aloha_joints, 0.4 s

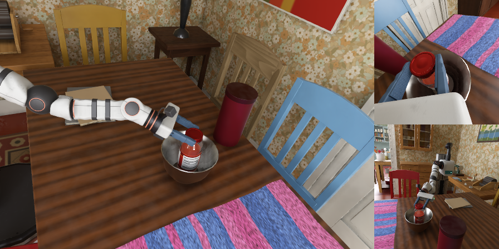R joints 52 24 36 -27 -27 -135, 664 -529 189, 74 -58 -34, -62 -79 -1, 59. Torso joints 705. Camera 314 -978 719, 45 63 -63, 87 -47 15
[0.910, 0.417, 0.625, -0.469, -0.476, -2.359, 0.62, 0.705]

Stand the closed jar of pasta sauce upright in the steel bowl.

[0.899, 0.422, 0.686, -0.424, -0.516, -2.398, 0.51, 0.680]
